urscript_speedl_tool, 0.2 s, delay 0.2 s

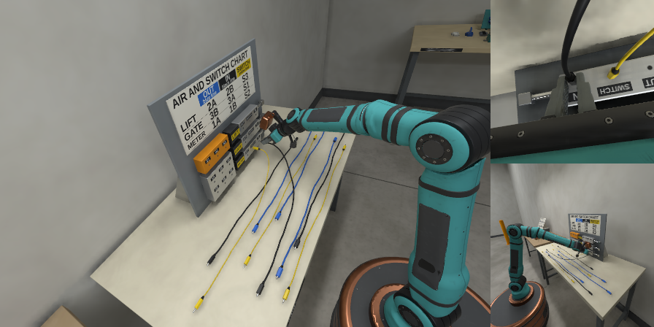R 8 682 946, -66 66 37, -49 0 -87, 14. Camera 756, -9 65 75, 99 13 0

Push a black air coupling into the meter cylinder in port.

speedl(in_tool([-0.016, 0.000, 0.017, 0.00, 0.00, 0.00]), a=5)
rq_move(254)
